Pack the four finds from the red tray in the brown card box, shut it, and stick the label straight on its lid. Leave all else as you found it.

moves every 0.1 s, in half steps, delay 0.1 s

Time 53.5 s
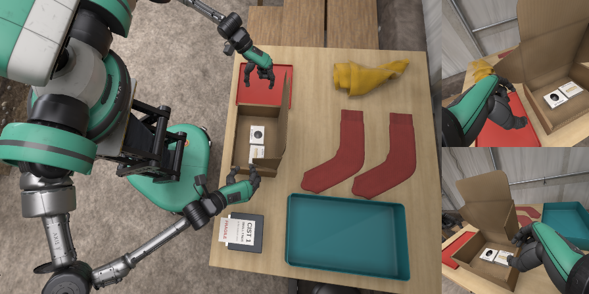C572 R493709299512568572599491492023t515529624i521567625m504567625r488568622l472570610e395662219 L517710376496589454402506521044t515493625i515413625m506456575r490460566l479461560e428674456

R457530601483496509500t501510497i500494499m500496499 L595480564471514497500
R479530611485496509500t500494502i500503501m500501501e540582544 L614480535469516497500
R496526614485498507500i500503501e559584558 L617480506471518499500
R508522610485498507500 L611480482477518498500
R512520599485496507500 L597482473482516499500
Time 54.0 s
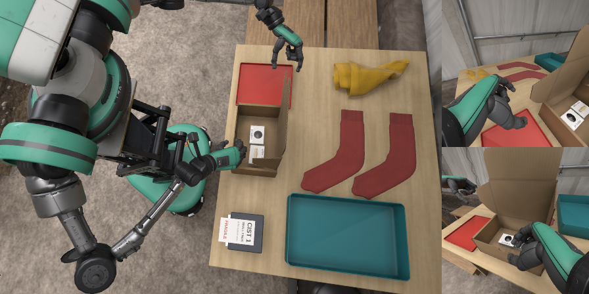C572 R488717326505578562600497495023t515528624i521567626m504567626r488568622l472570610e406681231 L543705383489574434406514532044t515493625i515413625m506456575r490460566l479461560e444679441

R510514577489496506500 L570486473487512498500
R505508552492498503500 L545490482492508499500
R500504524 L521496492
hold
hold
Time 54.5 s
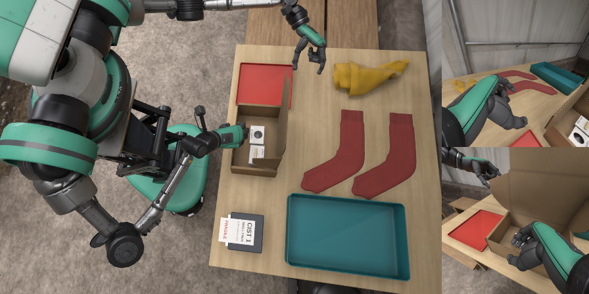C572 R489719338502582558600500497024t515528624i521567626m504567626r488568622l472570610e414688240 L554702379484569430409517537044t515493625i515413625m506456575r490460566l479461560e457675428

hold
R505510493500502500500 L496498487
R508524488500504500500 L493496473
R506534489 L491496459500502498500
R501536496 L490494453
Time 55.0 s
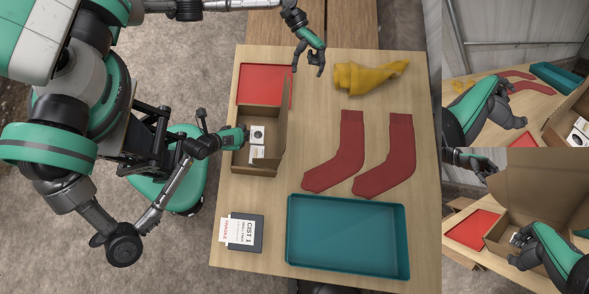C572 R491723336503582558600500495024t515528624i521567626m504567626r488568622l472570610e413689241 L553702374484570430409517537044t515493625i515413625m506456575r490460566l479461560e456676428

R498524500 L488494457
L492496469
R500500500 L495498485
L499498494
hold
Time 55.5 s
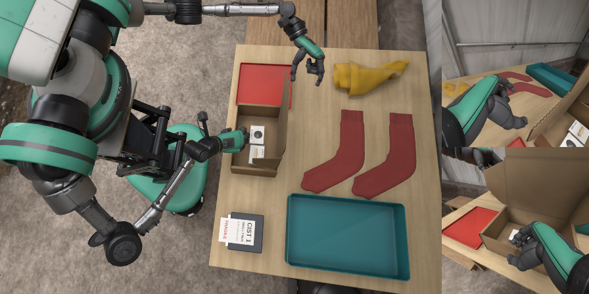C572 R491726336503582558600500495024t515528624i521567626m504567626r488568622l472570610e412690241 L551701368484570430409518538044t515493625i515413625m506456575r490460566l479461560e455678427

Rt500503500i500496500m500496500r500497500l500496500
Rt500506500i500494500m500494500r500495500l500494500
Ri500493500m500494500r500495500l500494500
Rt500505500i500493500m500494500r500495500l500493499
Rt500505500i500493500m500494500r500495500l500493500
Rt500504500i500493500m500494500r500495500l501494500
